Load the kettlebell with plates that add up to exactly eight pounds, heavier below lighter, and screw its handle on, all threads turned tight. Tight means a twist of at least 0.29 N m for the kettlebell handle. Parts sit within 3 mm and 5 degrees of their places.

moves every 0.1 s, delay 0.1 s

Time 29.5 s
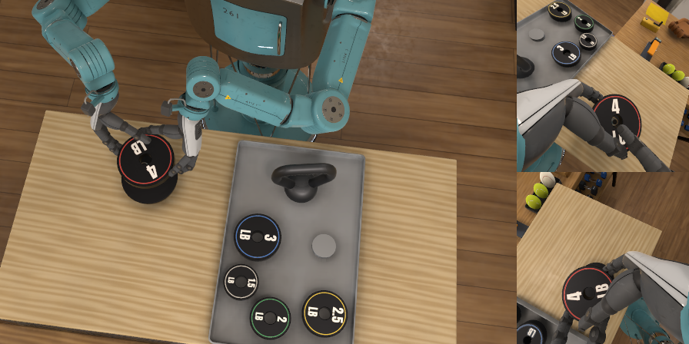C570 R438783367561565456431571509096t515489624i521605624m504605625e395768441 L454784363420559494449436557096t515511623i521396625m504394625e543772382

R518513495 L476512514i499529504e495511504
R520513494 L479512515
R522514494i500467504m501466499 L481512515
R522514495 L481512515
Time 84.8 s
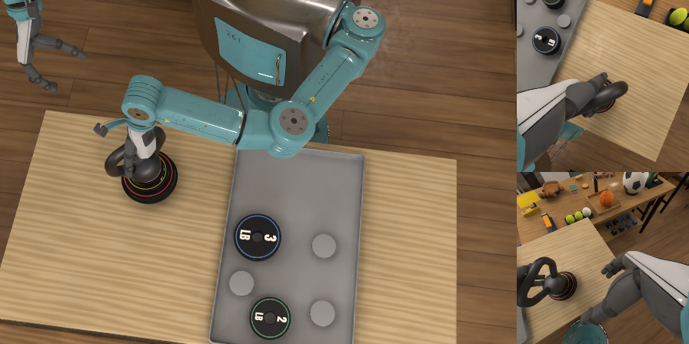C570 R407757398564574481427552456085t515497624i521596626m504597626e384752475 L432781367431566530449426545000t564404580i522446582m505450577e522748360

L500503499i500501497
hold
L500502499500500499500i500501497
Lm500501497
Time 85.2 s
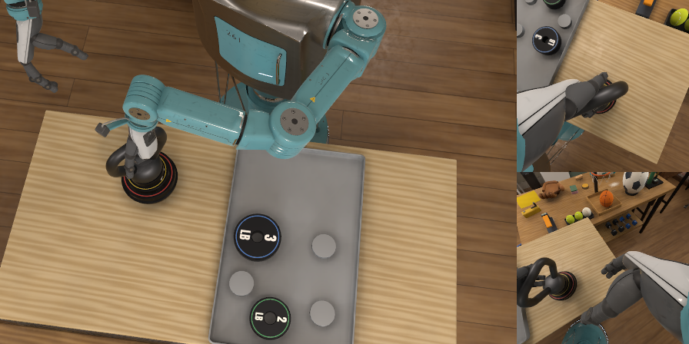C570 R407757398564574481427552456085t515497624i521596626m504597626e384752475 L433782368431566530449427545000t565405580i522447582m505451576e522748360

L500502500500503499500
L501502501501508500500i500501497
L502501502502513500500
L503501502502517500500m500500497
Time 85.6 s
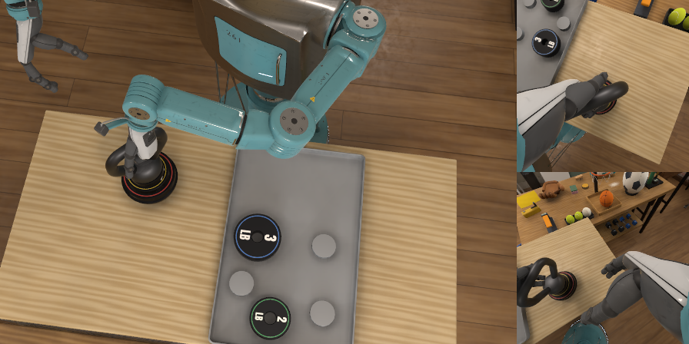C570 R407757398564574481427552456085t515497624i521596626m504597626e384753475 L433782368433567532451428548000t565405580i522447581m505452576e522748359

L504501502501520500500i500501497
L505501502502520500500e506503497
L505500502502520500500e504503498
L505500501501520500500i500501497m500500497e502503499
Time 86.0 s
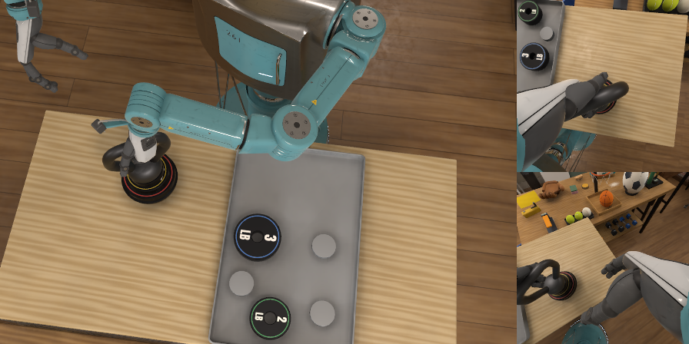C570 R407757398564574481427552456085t515497624i521596626m504597626e384753475 L435782370444566549464427558000t565405580i522448581m505452576e523750358

L505500501501519500500e500503500
L504500500501516500500e502502500
L503499499501511500500i500501497e501501500
L502496499m500500497
